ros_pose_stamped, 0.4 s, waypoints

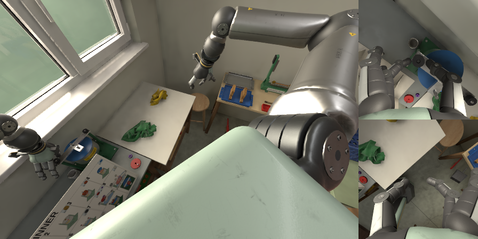R 500 -405 392, 25 0 -97, -1 -100 0, 37, tips 0 -28 145, 23 102 129, 0 26 146, -23 102 129. L 588 399 217, 7 26 -96, 94 -35 -3, 30, tips 0 26 145, 23 -79 145, 0 -22 147, -23 -80 144. Base. Camera 115 -39 838, 46 -30 -84, -54 -84 0
right_pose: {position: {x: 0.4999, y: -0.4045, z: 0.3916}, orientation: {x: 0.992, y: -0.006, z: 0.128, w: 0.002}}
right_gripper: {position: 0.0370}
right_thumb: {thumb_x: 0.0000, thumb_y: -0.0283, thumb_z: 0.1449}
right_index: {index_x: 0.0230, index_y: 0.1024, index_z: 0.1289}
right_middle: {middle_x: 0.0000, middle_y: 0.0265, middle_z: 0.1464}
right_ring: {ring_x: -0.0230, ring_y: 0.1025, ring_z: 0.1293}
left_pose: {position: {x: 0.5876, y: 0.3994, z: 0.2167}, orientation: {x: -0.814, y: -0.564, z: -0.103, w: 0.088}}
left_gripper: {position: 0.0304}
left_thumb: {thumb_x: 0.0000, thumb_y: 0.0257, thumb_z: 0.1447}
left_index: {index_x: 0.0230, index_y: -0.0795, index_z: 0.1447}
left_middle: {middle_x: 0.0000, middle_y: -0.0225, middle_z: 0.1468}
left_ring: {ring_x: -0.0230, ring_y: -0.0798, ring_z: 0.1440}
base: {forward: 0.0000, left: 0.0000, turn_left: 0.000}

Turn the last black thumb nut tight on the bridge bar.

right_pose: {position: {x: 0.5001, y: -0.4048, z: 0.3914}, orientation: {x: 0.992, y: -0.006, z: 0.128, w: 0.001}}
right_thumb: {thumb_x: 0.0000, thumb_y: -0.0282, thumb_z: 0.1450}
right_index: {index_x: 0.0230, index_y: 0.1025, index_z: 0.1288}
right_middle: {middle_x: 0.0000, middle_y: 0.0269, middle_z: 0.1461}
right_ring: {ring_x: -0.0230, ring_y: 0.1019, ring_z: 0.1296}
left_pose: {position: {x: 0.5886, y: 0.4003, z: 0.2123}, orientation: {x: -0.569, y: -0.811, z: -0.063, w: 0.121}}
left_gripper: {position: 0.0310}
left_thumb: {thumb_x: 0.0000, thumb_y: 0.0255, thumb_z: 0.1447}
left_index: {index_x: 0.0230, index_y: -0.1015, index_z: 0.1300}
left_middle: {middle_x: 0.0000, middle_y: -0.0235, middle_z: 0.1468}
left_ring: {ring_x: -0.0230, ring_y: -0.0998, ring_z: 0.1314}
base: {forward: -0.0001, left: -0.0001, turn_left: 0.000}
